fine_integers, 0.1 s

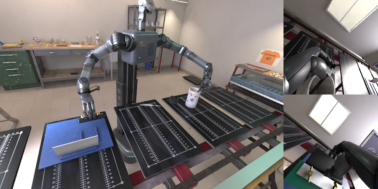R 262 -567 128, 42 -15 -89, 85 -28 45, 46, tips 15 15 124, 26 77 125, 6 78 125, -15 78 121. L 564 225 190, -26 -91 -32, -94 15 32, 2, tips 17 -36 124, 24 -55 125, 6 -54 126, -13 -40 67. Base. Camera 884 -807 648, -60 63 -50, 69 72 8
26154,-56681,12762,22206,15980,3634,4621,1518,1474,12393,2628,7711,12493,560,7778,12472,-1536,7786,12088,56371,22534,18986,14217,-13303,6432,200,1667,-3640,12399,2421,-5529,12506,560,-5449,12550,-1310,-4017,6680,0,0,0

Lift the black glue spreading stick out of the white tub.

26105,-56637,12887,22215,15990,3610,3131,2311,6376,10393,2531,5137,11889,560,6282,12135,-1731,7342,12046,56345,22583,18976,14215,-13301,6433,21,1817,-5288,11900,2371,-4974,12306,560,-4547,12151,-1310,-4017,6480,-3,0,-5
